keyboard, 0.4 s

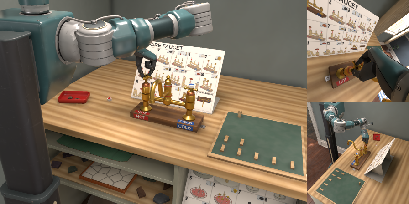R -22 455 1177, 0 100 0, 92 0 38, 7, tips 16 31 124, 16 61 125, 6 45 63, -10 43 56, -22 42 51. Base. Camera 1512, 1 45 89, 100 -2 0

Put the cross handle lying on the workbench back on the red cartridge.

> a1 f2 w1 x7
